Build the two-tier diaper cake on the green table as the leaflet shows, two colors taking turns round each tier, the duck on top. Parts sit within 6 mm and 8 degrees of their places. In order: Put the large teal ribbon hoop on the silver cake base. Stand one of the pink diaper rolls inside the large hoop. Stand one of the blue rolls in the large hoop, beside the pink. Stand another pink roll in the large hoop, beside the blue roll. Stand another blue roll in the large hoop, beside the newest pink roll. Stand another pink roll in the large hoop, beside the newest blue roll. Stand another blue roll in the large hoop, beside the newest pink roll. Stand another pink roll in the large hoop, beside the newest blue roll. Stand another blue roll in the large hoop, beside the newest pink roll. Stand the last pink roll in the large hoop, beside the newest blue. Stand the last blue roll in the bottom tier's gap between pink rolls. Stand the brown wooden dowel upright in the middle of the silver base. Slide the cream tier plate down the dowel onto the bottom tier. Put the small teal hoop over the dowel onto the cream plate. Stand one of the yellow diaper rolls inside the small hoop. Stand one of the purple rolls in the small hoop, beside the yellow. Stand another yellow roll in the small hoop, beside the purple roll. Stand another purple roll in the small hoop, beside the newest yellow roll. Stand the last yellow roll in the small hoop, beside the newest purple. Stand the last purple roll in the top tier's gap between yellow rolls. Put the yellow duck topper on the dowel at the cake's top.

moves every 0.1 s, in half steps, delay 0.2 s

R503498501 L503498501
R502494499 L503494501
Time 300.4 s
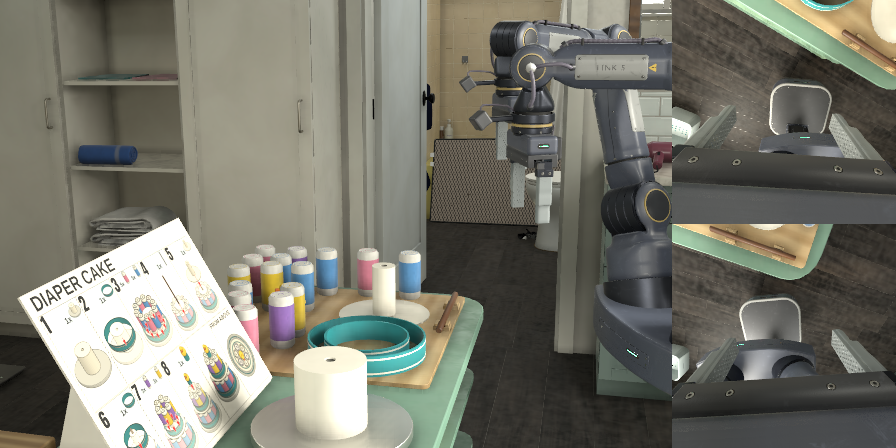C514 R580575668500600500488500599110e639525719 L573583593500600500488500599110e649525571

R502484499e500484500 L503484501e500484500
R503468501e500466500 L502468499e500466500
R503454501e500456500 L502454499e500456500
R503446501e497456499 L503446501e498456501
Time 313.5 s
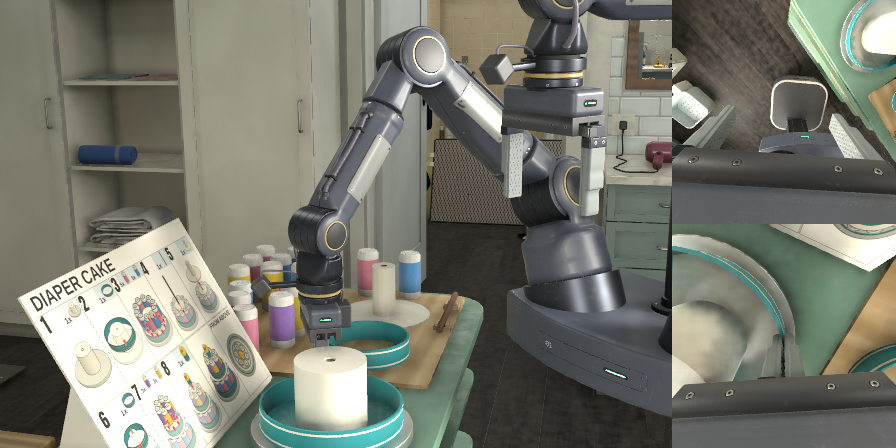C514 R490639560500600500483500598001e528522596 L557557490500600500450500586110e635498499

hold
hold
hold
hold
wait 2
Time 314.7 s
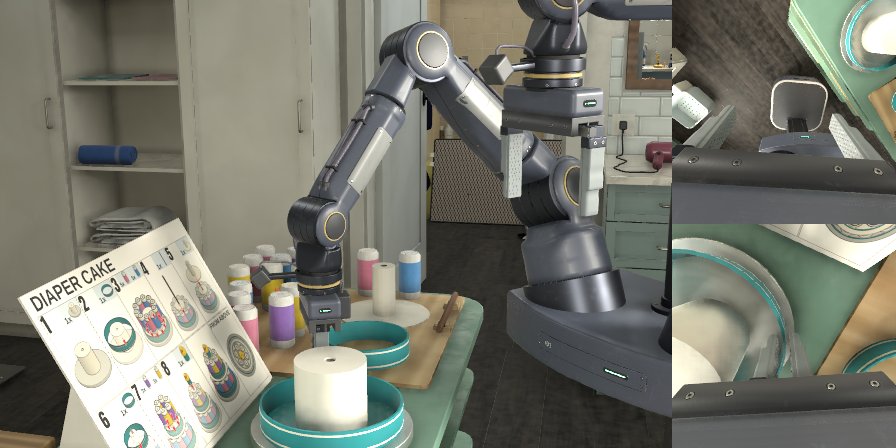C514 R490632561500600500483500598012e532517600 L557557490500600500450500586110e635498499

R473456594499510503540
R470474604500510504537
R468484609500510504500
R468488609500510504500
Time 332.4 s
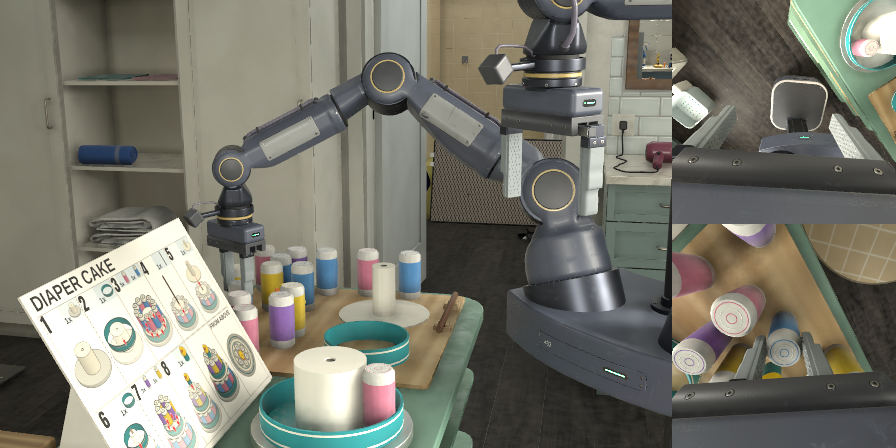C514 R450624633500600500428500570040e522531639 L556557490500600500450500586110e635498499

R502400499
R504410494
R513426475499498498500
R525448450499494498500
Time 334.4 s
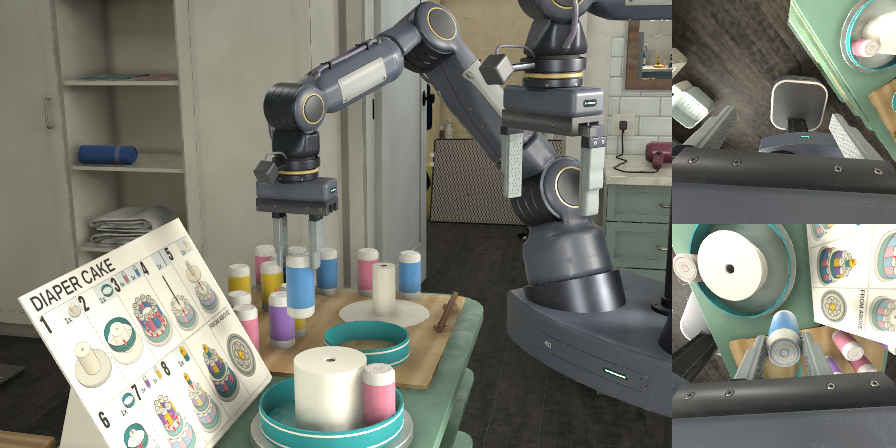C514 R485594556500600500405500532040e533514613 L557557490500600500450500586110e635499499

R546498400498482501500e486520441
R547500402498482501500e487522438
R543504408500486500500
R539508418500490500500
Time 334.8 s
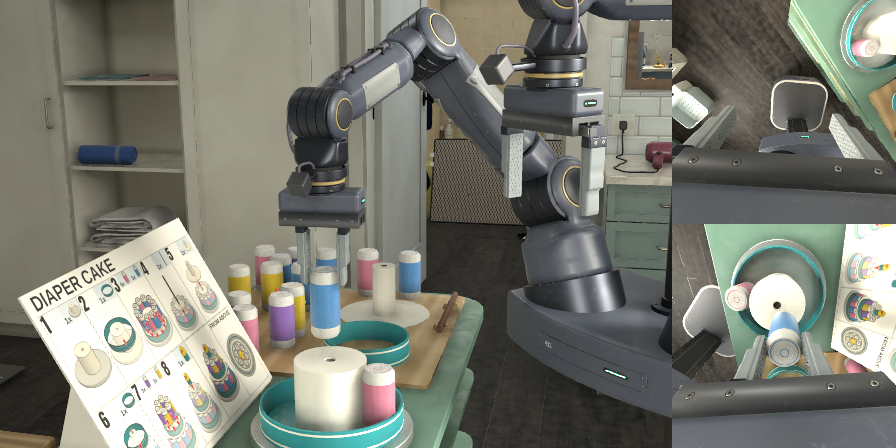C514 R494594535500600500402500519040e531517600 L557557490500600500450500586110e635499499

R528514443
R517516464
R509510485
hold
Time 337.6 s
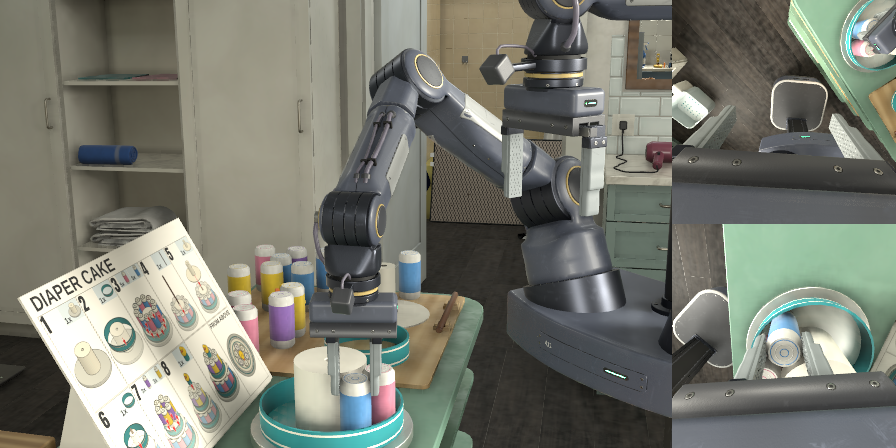C514 R502625518500600500400500508040e525530584 L557557490500600500450500586110e635499499

R501498502500500500510
R501498502500500500506
hold
hold
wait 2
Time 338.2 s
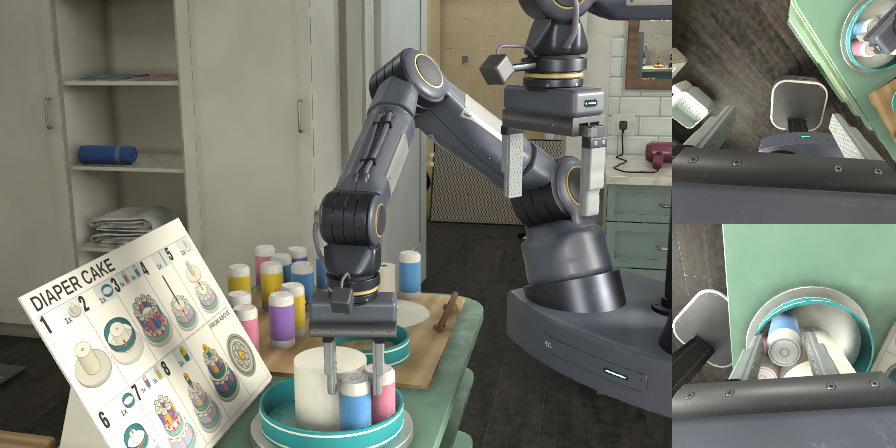C514 R502625518500600500400500508050e525530584 L557557490500600500450500586110e635499499

hold
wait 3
R503476501
R502452504500500500513
R494442516
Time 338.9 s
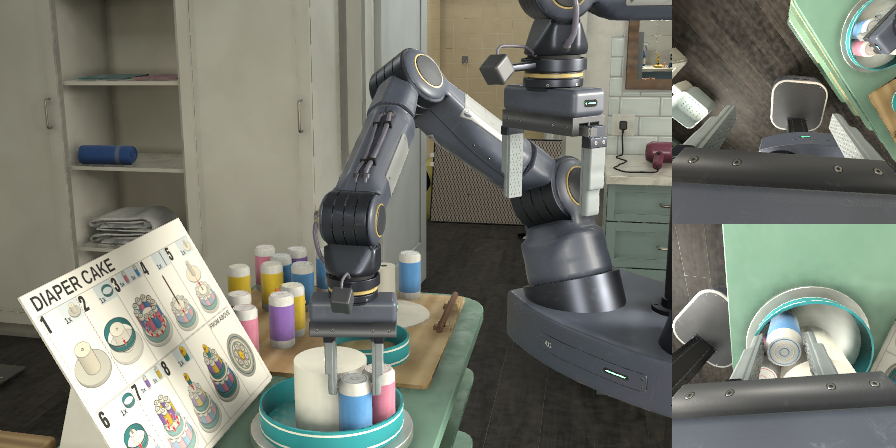C514 R502625518500600500400500508046e525530585 L557557490500600500450500586110e635499499

R484446535500504500500
R470460563500512500500e499478555
R460476584500518500500
R453486598500522500500
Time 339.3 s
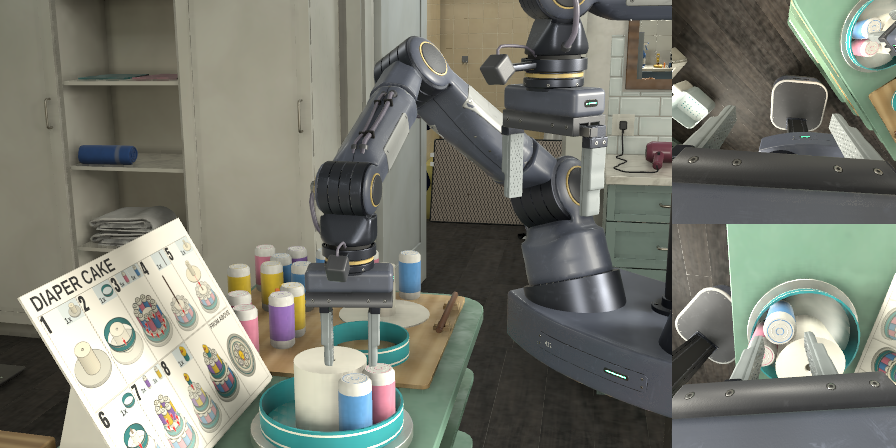C514 R499613523500600500401500510059e527524592 L557557490500600500450500586110e635499499

R452492601500526500500
R453496598500526500500
R452498601500526500500
R454498600500526500500
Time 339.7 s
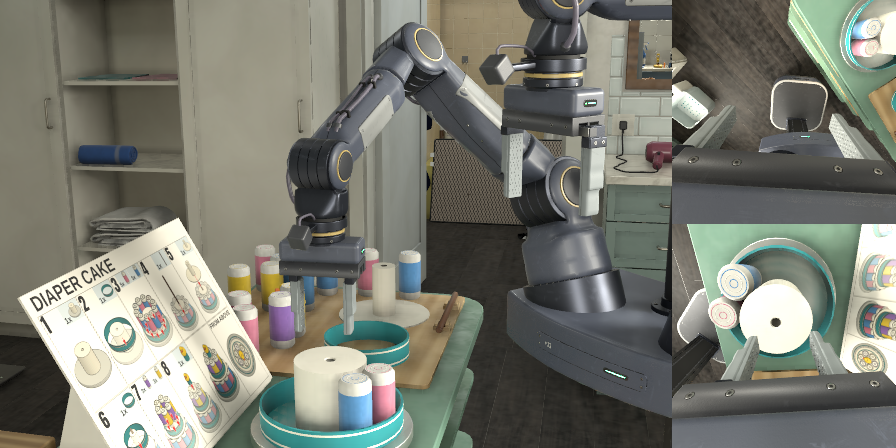C514 R489611543500600500404500527059e527520606 L557557490500600500450500586110e635499499

R453496598500526500500
R453496598502526499500
R452496601502526499500
R453498598501526502500
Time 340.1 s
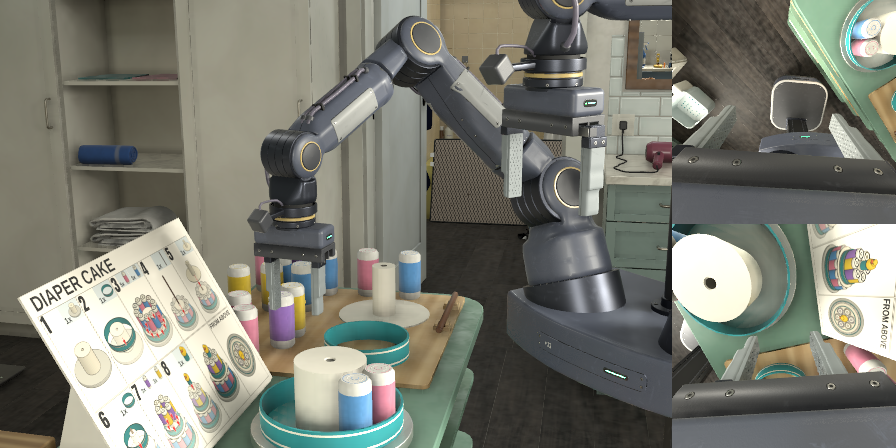C514 R478610565500600499411500545059e529518617 L557557490500600500450500586110e635499499

R453496598501526502500
R453496598500526500500e494512537
R453498598500526500500
R455498598500524500500
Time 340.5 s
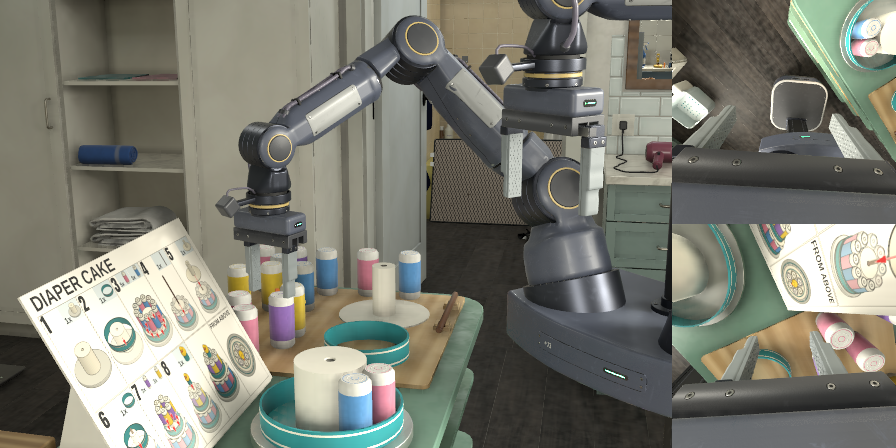C514 R468610586500600500421500562059e529519625 L557557490500600500450500586110e635499499

R454498596500524500500
R456502591501522502500
R463508581501516502500
R474514561
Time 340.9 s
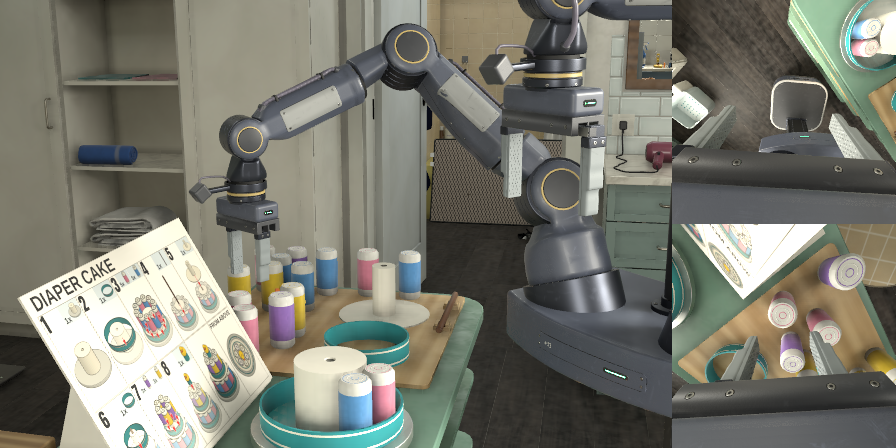C514 R457610607500600499434501575059e526523631 L557557490500600500450500586110e635499499

R484516535500504500500
R494508516
R500502504
hold
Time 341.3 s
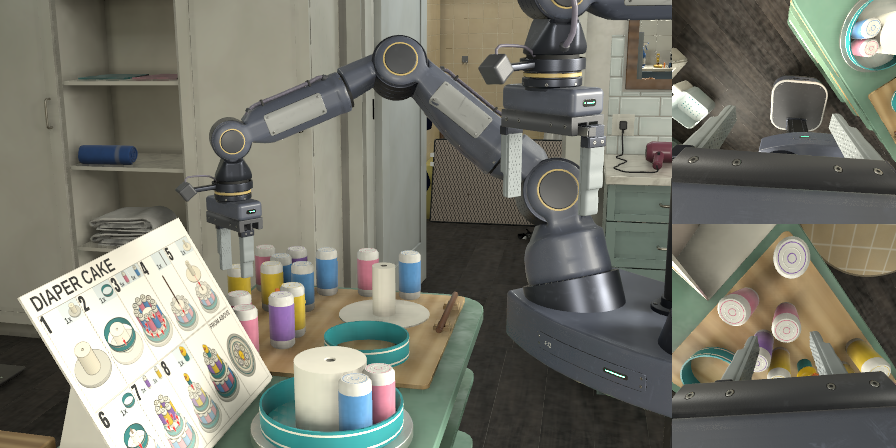C514 R451613618500600499439501579059e524527633 L557557490500600500450500586110e635499499

hold
hold
hold
hold
R504498498
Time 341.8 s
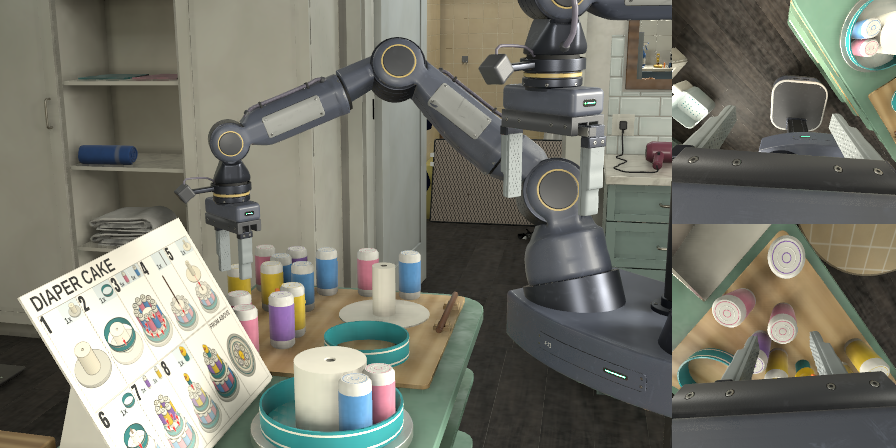C514 R451613618500600500439500579059e524527633 L557557490500600500450500586110e635499499

hold
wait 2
R502512499
R504530498
R504548498
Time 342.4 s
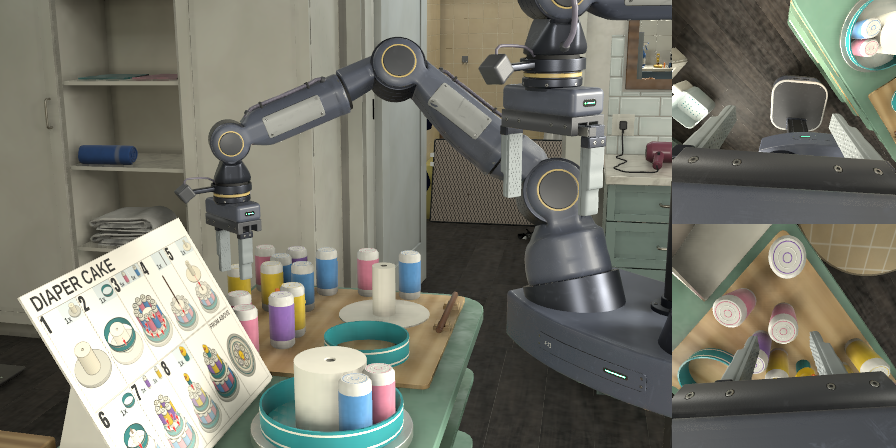C514 R451614618500600500439500579059e523527633 L557557490500600500450500586110e635499499

R502552499
R502542499
R504528498
R504514498
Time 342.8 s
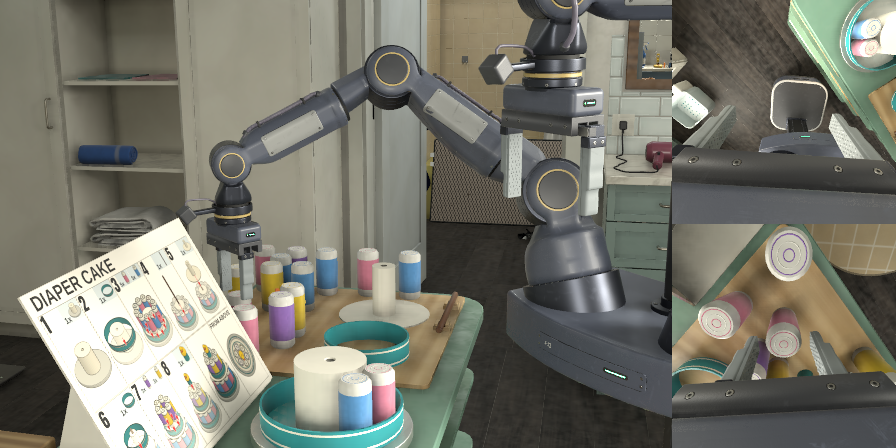C514 R451625618500600500439500579059e521531633 L557557490500600500450500586110e635499499

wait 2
R503496501500500500475
hold
R502498499
hold
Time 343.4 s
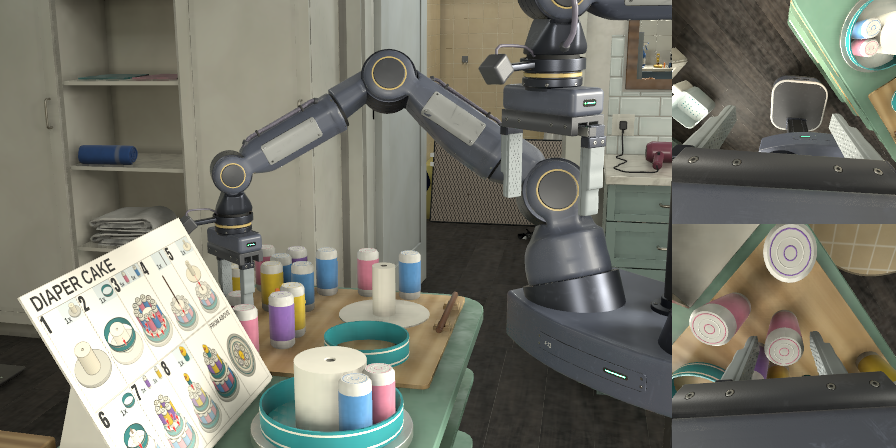C514 R452627618500600500439500579059e520532633 L557557490500600500450500586110e635499499

hold
hold
hold
hold
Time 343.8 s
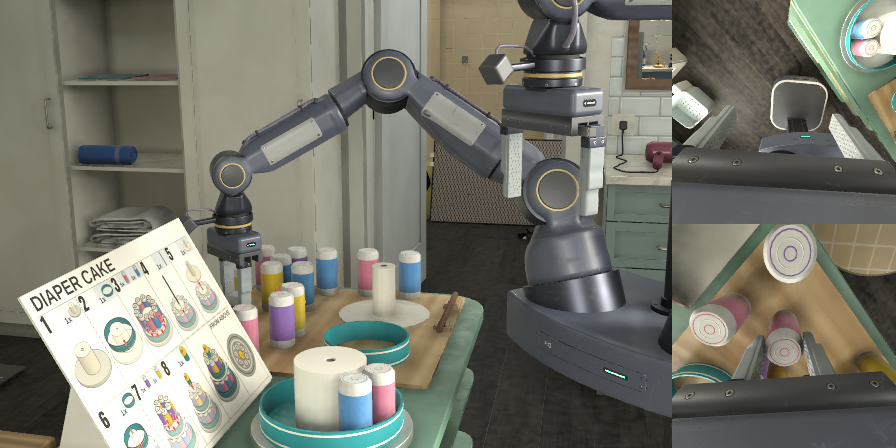C514 R452627618500600500439500579041e520532633 L557557490500600500450500586110e635499499

hold
R503498501500500500492
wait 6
R502478499
R502456499
R502428499501500502500
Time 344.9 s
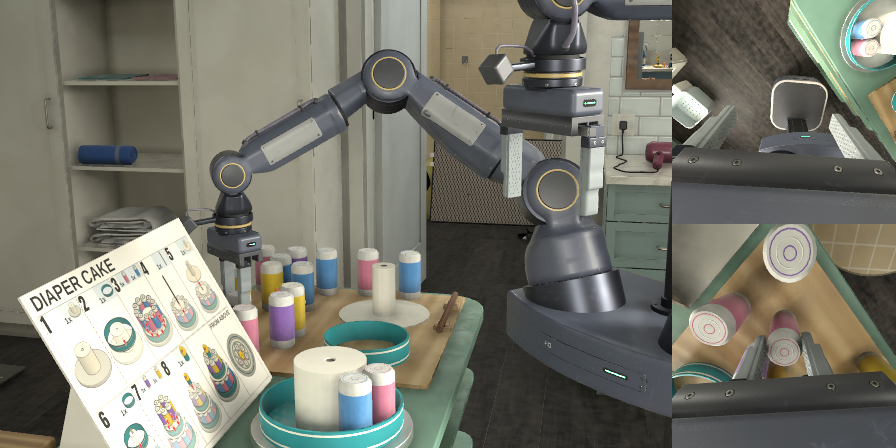C514 R452627618500600500439501579040e520532633 L557557490500600500450500586110e635499499

R504410498
R504404498
R503410497
R509426481
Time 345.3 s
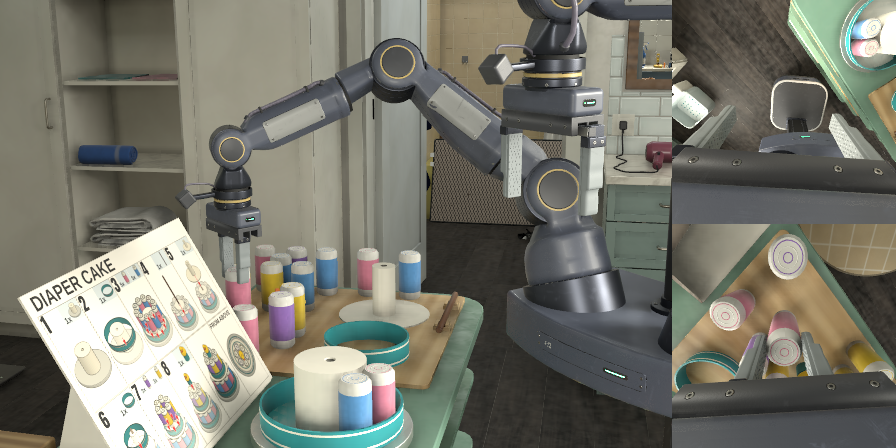C514 R452610618499600500439500579040e525525632 L557557490500600500450500586110e635499499

R518446460500498500500
R527462432500496500500
R537478413499494498500e511484480
R541488402500494500500e508486477
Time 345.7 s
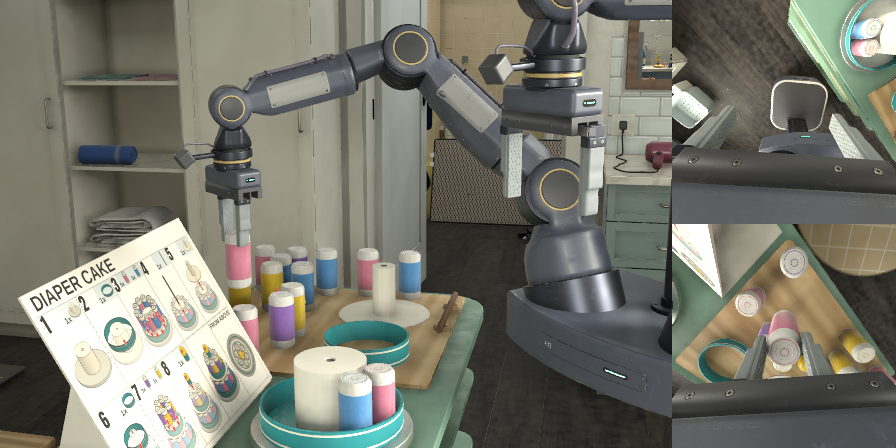C514 R454596612499600500438500579040e529520629 L557557490500600500450500586110e635499499

R541494402500494500500
R541498398500494500500
R539498403500494500500
R538498401500494500500
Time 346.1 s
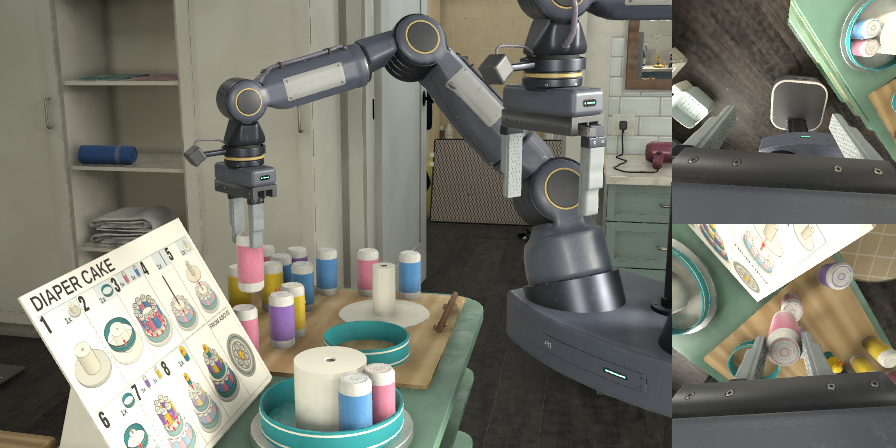C514 R461594594500600500435500576040e531517625 L557557490500600500450500586110e635499499

R538496401500494500500
R541498402497492499500
R541498402497492499500
R538498401500494500500
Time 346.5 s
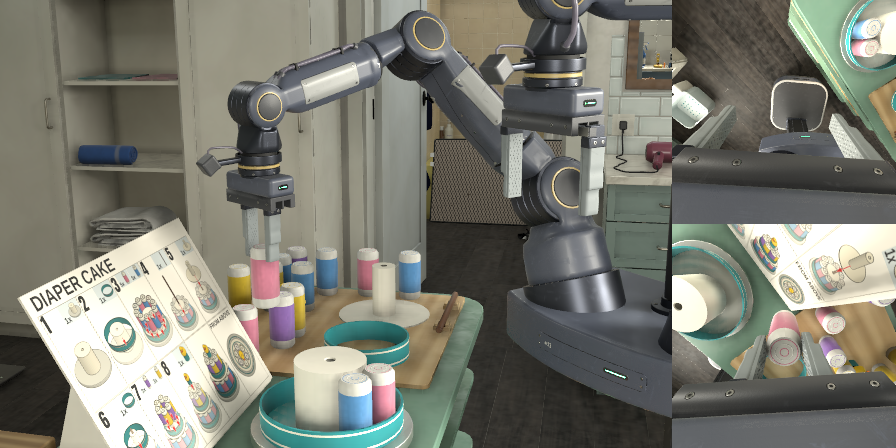C514 R470594570500600500431500573040e530516615 L557557490500600500450500586110e635499499

R539496403500494500500
R539498403500494500500
R539498403498494501500
R540498400498492501500
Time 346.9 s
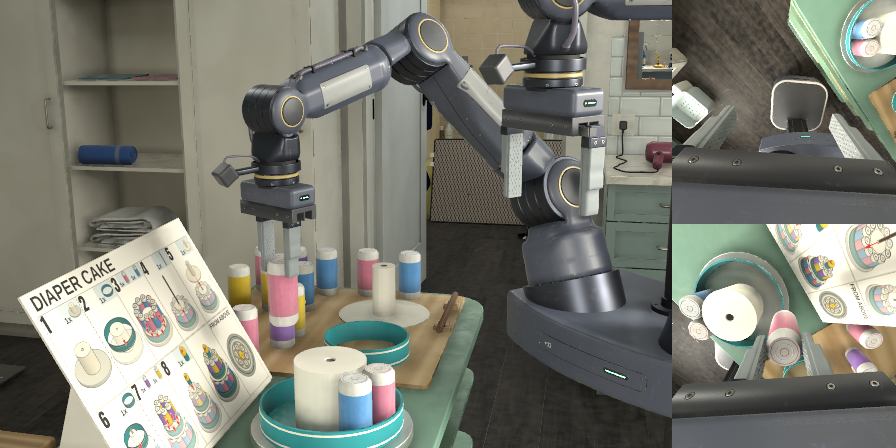C514 R478594548500600500428500569040e529518603 L557557490500600500450500586110e635499499

R539500403500492500500
R537504413e496526439
R532508423498496501500e496526445
R524514444e497522458
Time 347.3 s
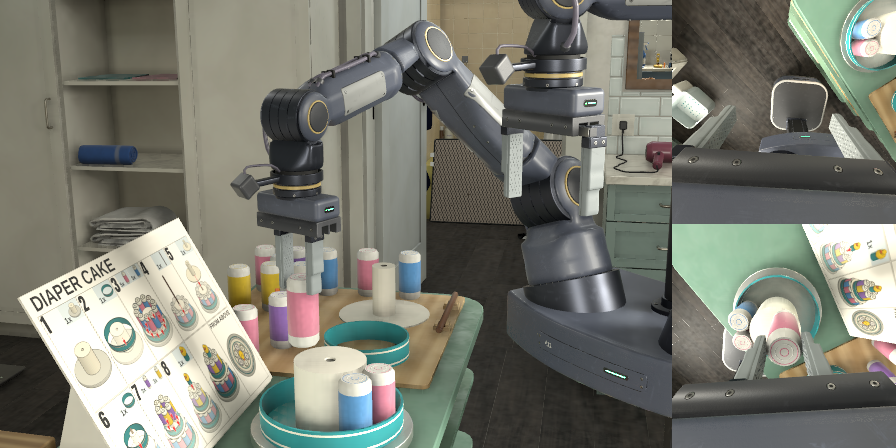C514 R486594527500600500424500565040e529522590 L557557490500600500450500586110e635499499

R514516466
R507510486
hold
hold
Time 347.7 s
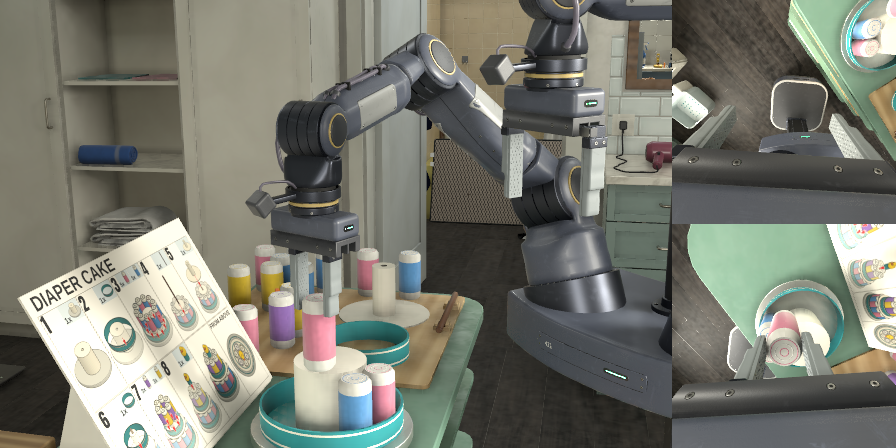C514 R490597516500600500424500564040e529526584 L557557490500600500450500586110e635499499

hold
hold
hold
R500498504
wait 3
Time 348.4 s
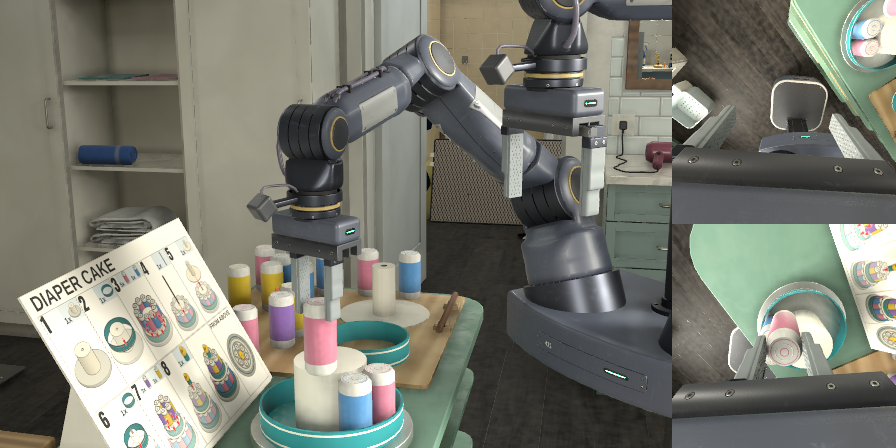C514 R490597516500600500424500564040e529525584 L557557490500600500450500586110e635499499

R503516501
R503534501
R503552501
R501562502
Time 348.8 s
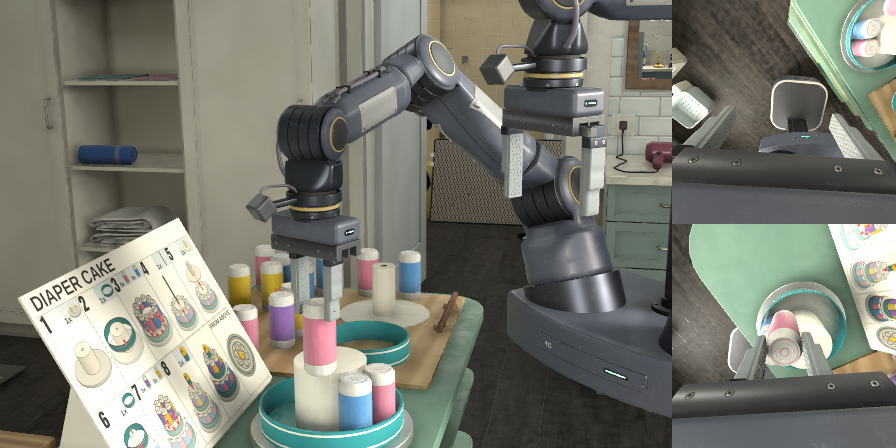C514 R490600516500600500424500564040e528526584 L557557490500600500450500586110e635499499

R501564502
R501562502
R503556501500498500500
R501550502
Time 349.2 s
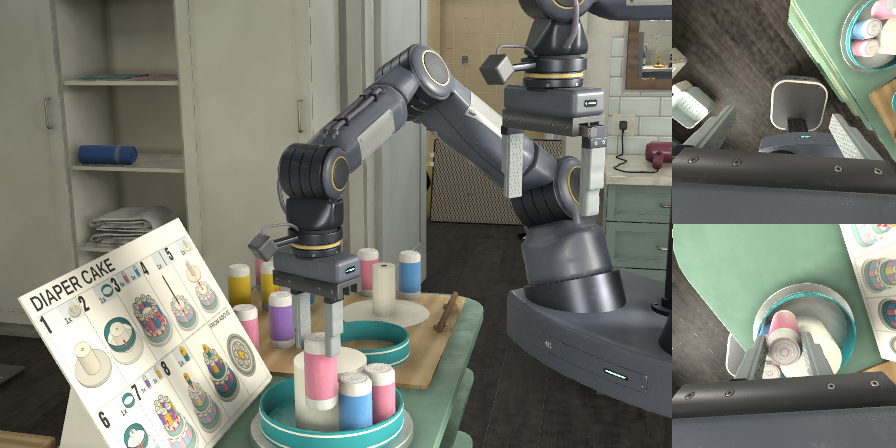C514 R490613516500600500424500564040e526531582 L557557490500600500450500586110e635499499

R502542504
R501530502
R503516501
hold
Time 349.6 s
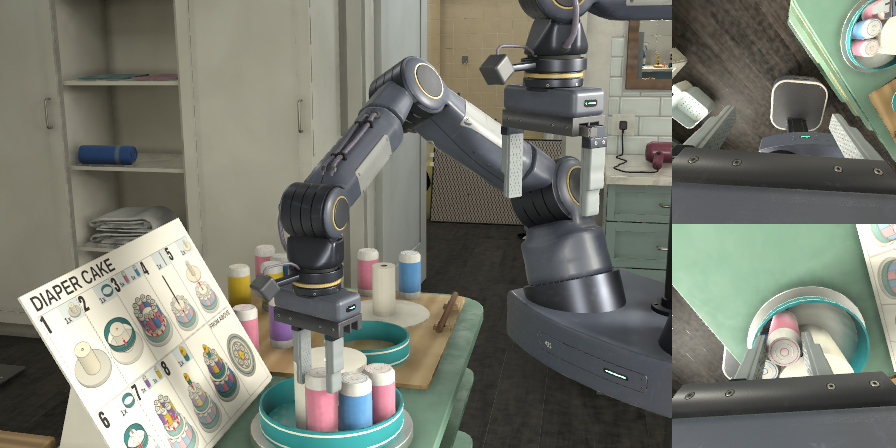C514 R490624516500600500423500564040e524534580 L557557490500600500450500586110e635499499

R501498502
hold
R501498502500500500510
R503498501500500500507
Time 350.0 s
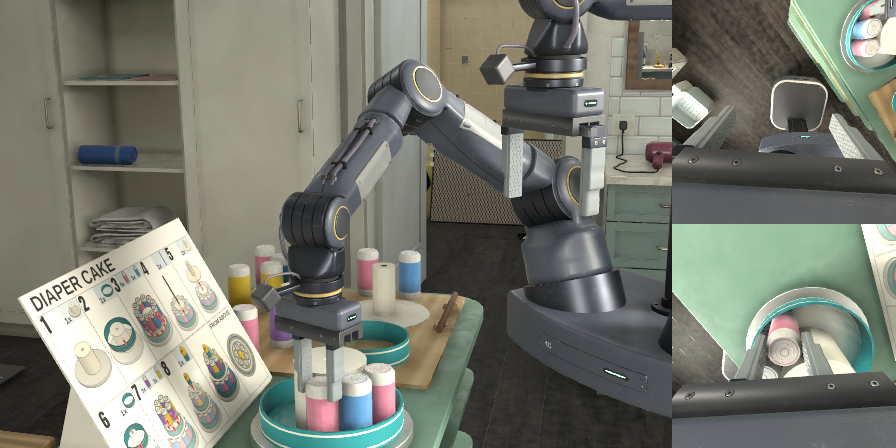C514 R490625516500600500423500564040e524534580 L557557490500600500450500586110e635499499

hold
hold
R501498502
hold
hold
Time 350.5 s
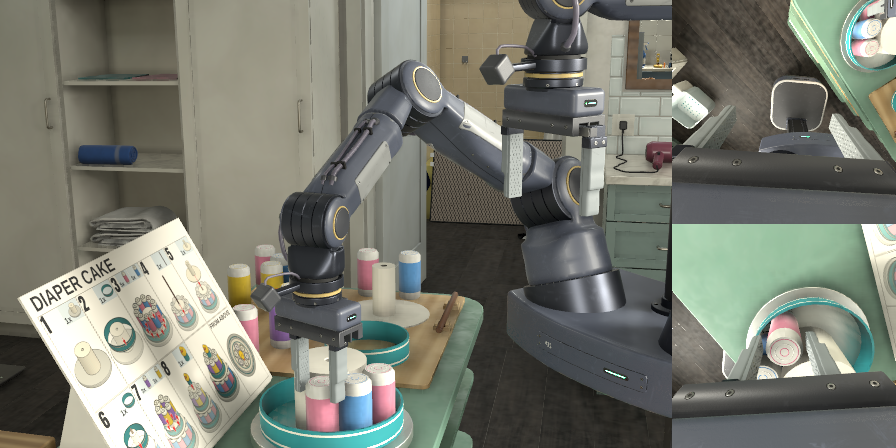C514 R490625516500600500423500564047e524534580 L557557490500600500450500586110e635499499

hold
R501476502
R502452504500500500512
R502440519
R499446539500502500500
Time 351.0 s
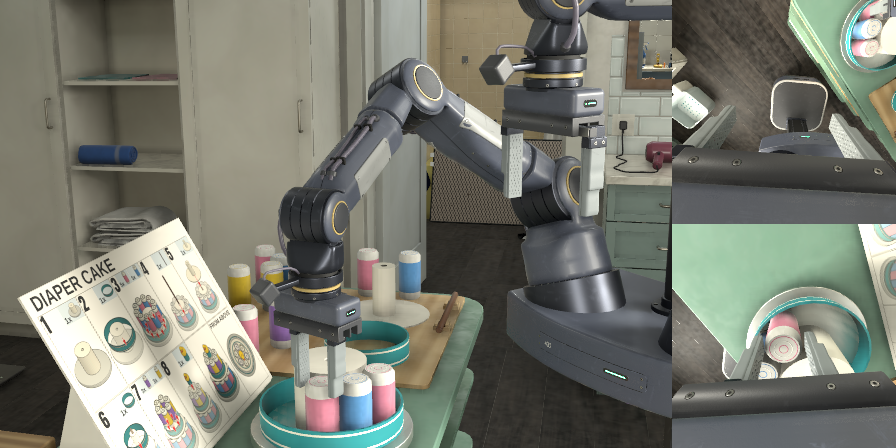C514 R490620516500600500423500564047e525532581 L557557490500600500450500586110e635499499

R496462571500506500500
R494476598500510500500
R491486611500512500500e507462582
R491492612500514500500e508468579
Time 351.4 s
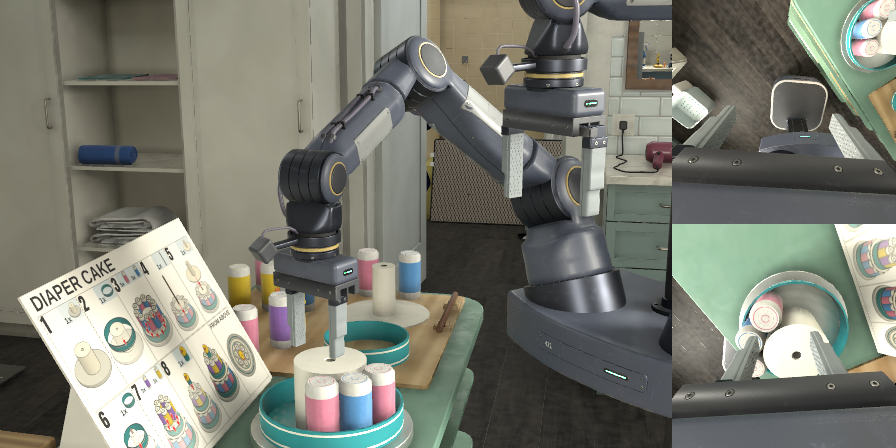C514 R489612530500600500426500567059e527523593 L557557490500600500450500586110e635499499

R492498610502514499500e513472573
R492498610502514499500
R493498612500514500500
R494496613500516500500
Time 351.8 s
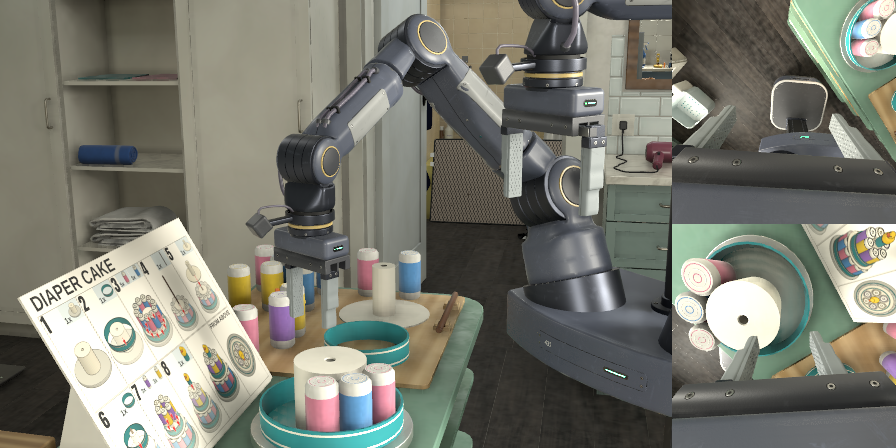C514 R487611554500600500433500574059e530517609 L557557490500600500450500586110e635498499

R492496610500516500500
R492498610502514499500
R492498610502514499500
R492498610500514500500
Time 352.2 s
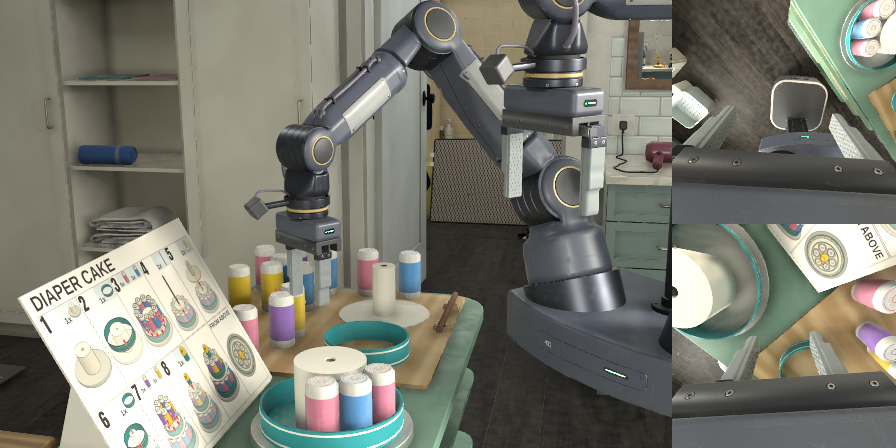C514 R485610578500600500442500581059e536512622 L557557490500600500450500586110e635498499

R492498610500514500500
R492496610500516500500
R493496612500516500500
R494498609500514500500
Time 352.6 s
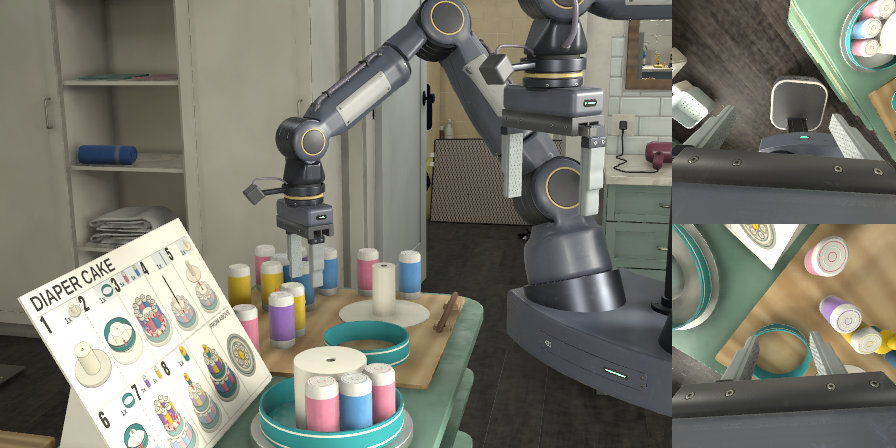C514 R483610602500600500452500587059e542509632 L557557490500600500450500586110e635498499

R493498612503514501500
R492498610502516499500
R493496612500516500500
R493496612500514500500
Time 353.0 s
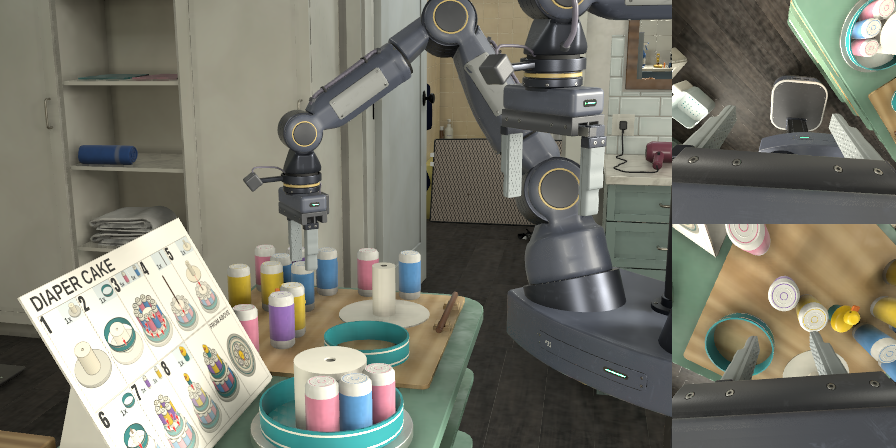C514 R481610626500600500462500592059e546509637 L557557490500600500450500586110e635498499

R494498609501514502500
R493500607501514502500
R493502601502510499500
R495508589502508499500
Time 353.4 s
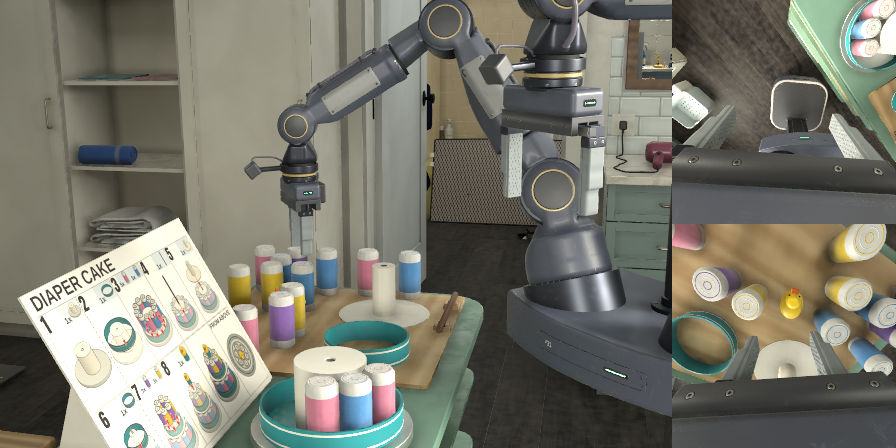C514 R479610650500600499472500596059e546511642 L557557490500600500450500586110e635498499

R498514566
R500516541
R500510520
hold
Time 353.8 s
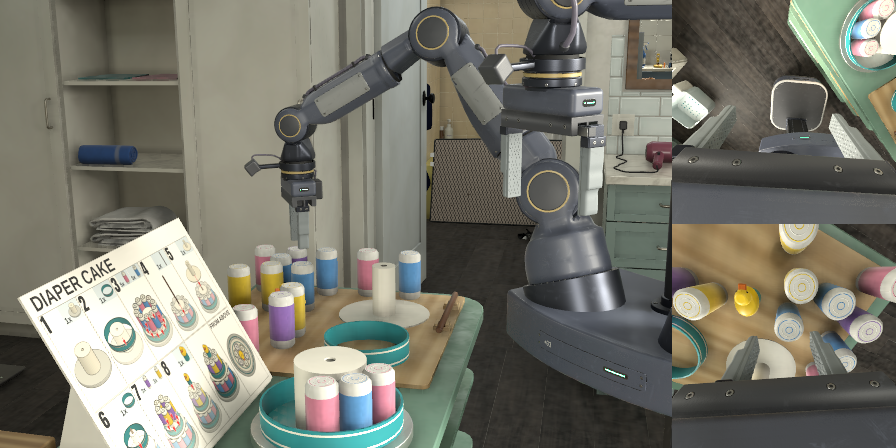C514 R478613665500600500475500597059e543515646 L557557490500600500450500586110e635498499

hold
R504498498
R504500498
R504514498
R503530497e491514510
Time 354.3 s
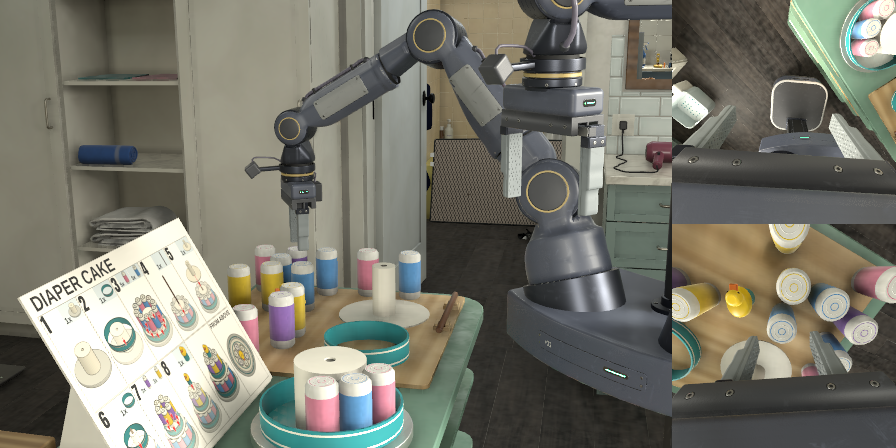C514 R477614666500600500475500597059e543515646 L557557490500600500450500586110e635498499

R503544497
R503550497
R503544497
R502528499
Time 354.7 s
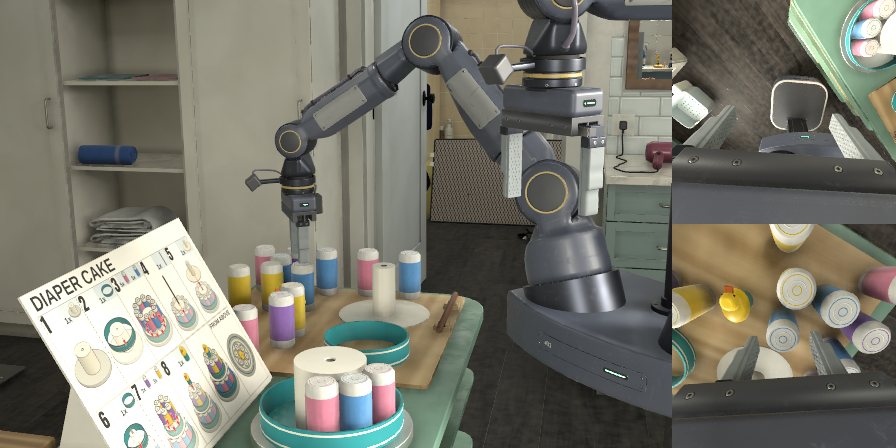C514 R478623665500600500475500597059e539519648 L557557490500600500450500586110e635499499

R504514500
hold
hold
R502496499500500500475
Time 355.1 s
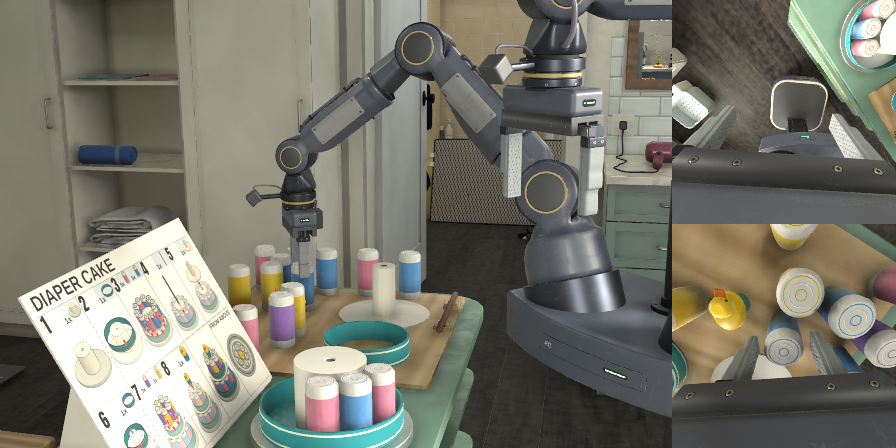C514 R478627665500600500475500597059e538520649 L557557490500600500450500586110e635499499

hold
hold
hold
R502498499
hold
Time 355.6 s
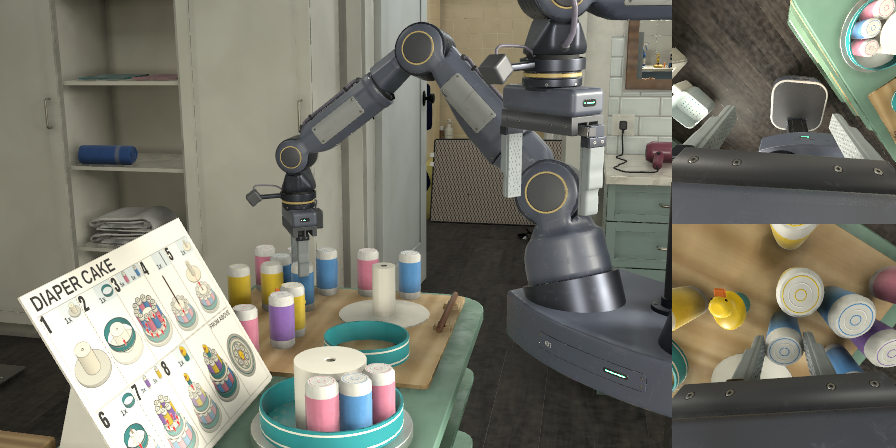C514 R478627665500600500475500597042e538520649 L557557490500600500450500586110e635499499

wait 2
R502498499500500500492
R502494499
R502478499
R502454499
R504424498
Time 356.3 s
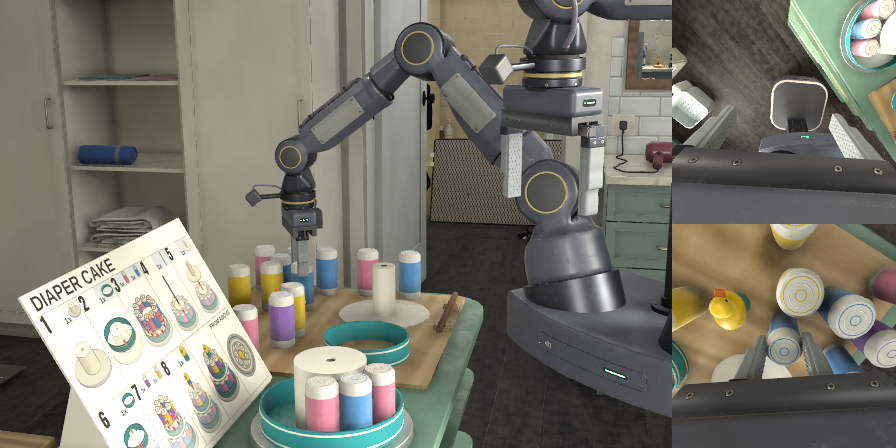C514 R478626665501600500475500597040e538520648 L557557490500600500450500586110e635499499

R504404498
R504400498
R502406495
R504430468
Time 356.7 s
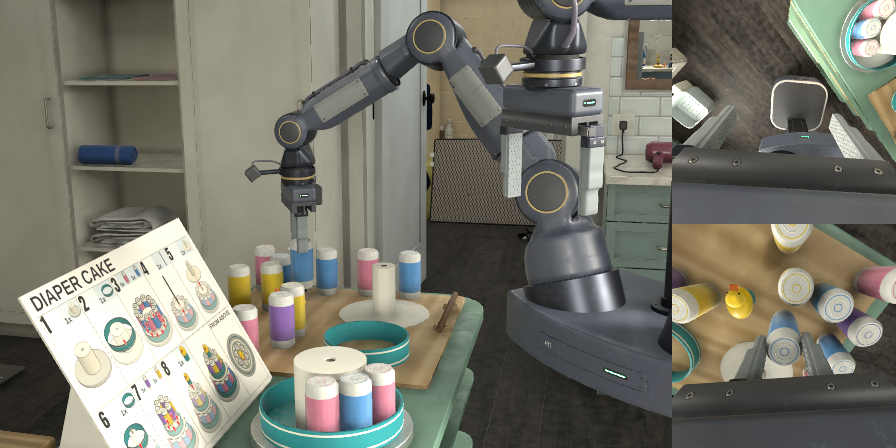C514 R478609665500600500475500597040e545513646 L557557490500600500450500586110e635499499

R504452438
R505470411500500500500
R504482398
R503492390
